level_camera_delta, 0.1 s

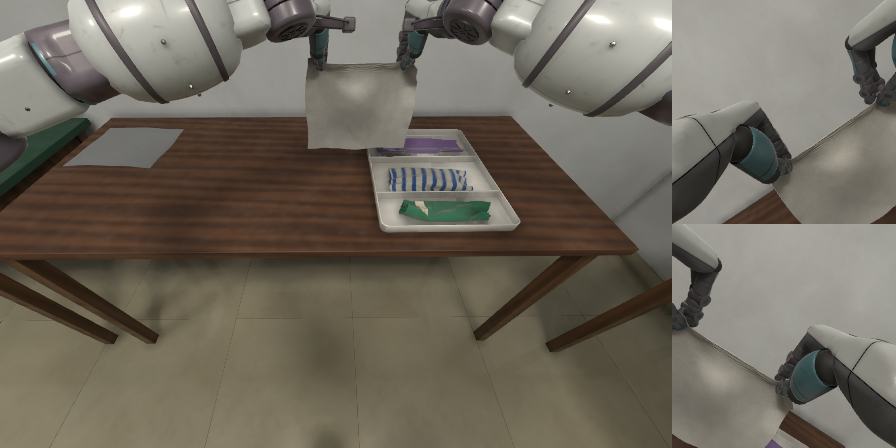R 165 200 700, -7 86 50, -10 -51 86, 0, tips 22 49 153, 30 63 155, 5 59 154. L -36 198 696, 5 86 50, -9 50 -86, 0, tips 21 -46 153, 26 -61 154, 6 -58 153. Base. Head 0 49. Camera 1321, 0 75 66, 100 0 0

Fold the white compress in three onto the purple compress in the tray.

R522498517500500500501t501512496i499490496m501497498 L522498517t503477492i503517493m501505498 B500500500 E500500
